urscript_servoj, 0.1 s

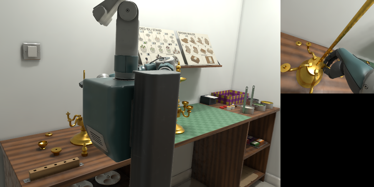R joints 111 50 -119 115 57 -61 96, 571 -146 156, 7 15 -99, 96 -28 2, 7, tips 14 35 124, 23 58 124, 5 56 125, -10 43 56, -22 42 51. Torso joints 679. Base. Camera -524 414 534, 75 -63 -21, -63 -77 5
servoj([1.9390, 0.8728, -2.0729, 1.9985, 0.9877, -1.0670, 1.6701])
rq_move(236)
set_thumb([0.014, 0.035, 0.124])
set_index([0.023, 0.058, 0.124])
set_middle([0.005, 0.056, 0.125])
set_ring([-0.010, 0.043, 0.056])
set_little([-0.022, 0.042, 0.051])
set_torso([0.679])
set_base([0.000, 0.000, 0.0000])

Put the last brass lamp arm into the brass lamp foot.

servoj([1.9331, 0.8724, -2.0741, 1.9982, 0.9803, -1.0662, 1.6731])
rq_move(255)
set_thumb([0.014, 0.053, 0.117])
set_index([0.022, 0.051, 0.122])
set_middle([0.005, 0.046, 0.120])
set_ring([-0.011, 0.043, 0.056])
set_base([0.000, 0.000, -0.0001])
